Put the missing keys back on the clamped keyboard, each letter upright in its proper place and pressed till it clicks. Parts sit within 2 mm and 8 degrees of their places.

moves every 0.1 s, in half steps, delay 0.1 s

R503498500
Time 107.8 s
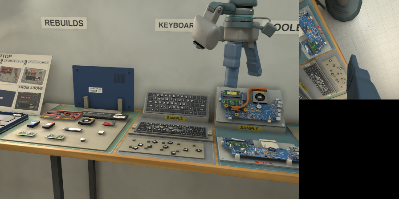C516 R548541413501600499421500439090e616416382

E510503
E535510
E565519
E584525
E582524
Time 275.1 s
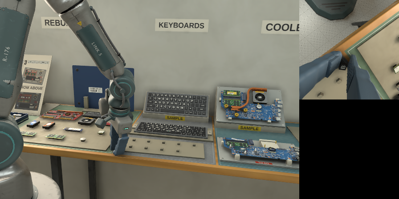C516 R468609459487596524456472585018e425472412

R498498499
hold
R498498499500500500494
hold
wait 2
R498496499
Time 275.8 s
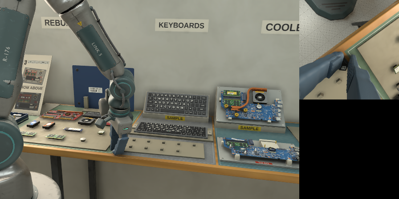C516 R468609459487596524456472585014e425472412

R498490499
R498482499
R498474499
R498476499
hold
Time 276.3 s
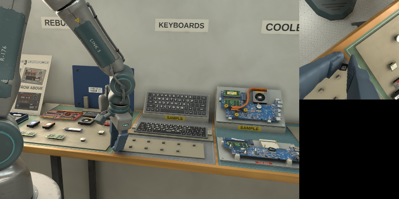C516 R468605459487596525456472585014e423471411

hold
hold
R501478503501494498500
R508458506504482493500
R518454512503460474500
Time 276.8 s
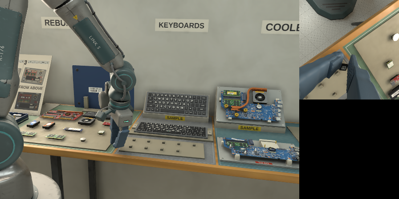C516 R468602460487596525453472584014e421471409

R531460519499442455500
R538466526498434439500
R541472529499432432500
R544478532497430434500
R551482536495430439500
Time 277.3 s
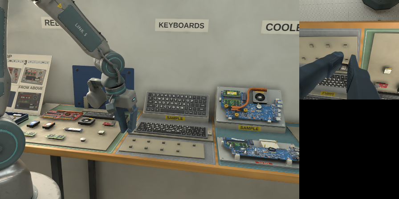C516 R478593466521594526410508543014e410469404

R555486541489430449500
R561488544480428458500
R567492548475430465500
R572494552473434469500
R573496552472436471500
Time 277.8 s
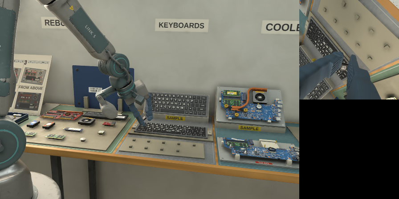C516 R495590478538587533415546475014e415470410

R572498549469436478500
R562502541459438497500
R552508531445440516500
R542514524437444529500
R536518518434448536500
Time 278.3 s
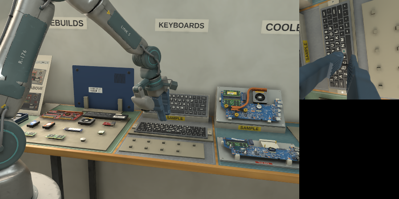C516 R512592490522596516450525417014e433477425

R530524513435454539500
R526532511439460536500
R519538507459472523500
R509538504482482510500
R502520500
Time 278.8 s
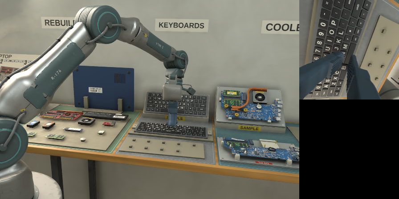C516 R520601493495595470484470406014e457503450

hold
R498498500500500498500
hold
hold
R498500498
